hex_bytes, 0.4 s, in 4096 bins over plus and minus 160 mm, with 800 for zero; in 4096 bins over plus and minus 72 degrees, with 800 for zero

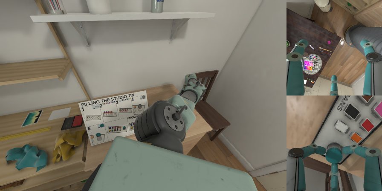R 368 647 641, 0 100 0, -27 1 96, 47, tips 0 -31 132, 28 15 133, -27 16 133. L -467 217 -360, 0 100 0, 27 0 96, 142, tips 0 82 147, 71 -41 147, -71 -41 147. Base. Head -74 42. Camera 684, 0 67 74, 100 0 0

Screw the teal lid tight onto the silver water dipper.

7FF7FC59E800800800AC3800800800800800800800800800800800800800800800000800800800800800800800800800800800800800800
